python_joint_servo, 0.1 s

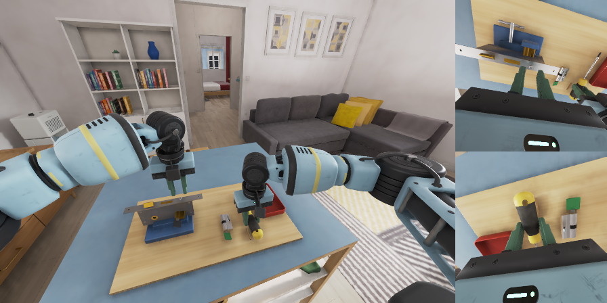R joints 112 43 -94 105 88 -86 65, 481 -201 50, -5 -1 -100, 5 100 -1, 32. L joints 121 7 -87 67 -87 96 -122, 572 13 163, 1 1 -100, -5 -100 -1, 24. Torso joints 415. Base. Camera 196 -27 506, 82 -26 -51, -30 -95 0
right.servo_j([1.962, 0.751, -1.645, 1.838, 1.541, -1.503, 1.137])
right.gripper.move(0.032)
left.servo_j([2.117, 0.121, -1.522, 1.170, -1.515, 1.667, -2.136])
left.gripper.move(0.024)
torso.move(0.415)
base.move(0.000, 0.000, 0.000)

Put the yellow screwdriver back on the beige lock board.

right.servo_j([1.957, 0.752, -1.646, 1.838, 1.536, -1.496, 1.138])
right.gripper.move(0.000)
left.servo_j([2.118, 0.121, -1.521, 1.171, -1.515, 1.668, -2.135])
